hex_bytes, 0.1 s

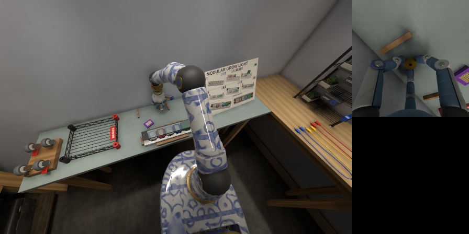R -112 658 555, 0 100 1, -66 0 -75, 28, tips 0 -21 146, 20 11 147, -19 11 147. Base. Camera 674, 0 81 58, 100 0 0

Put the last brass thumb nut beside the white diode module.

800800800800800800D5C80080F7EE7EC7F27E78167EE7E9800800800
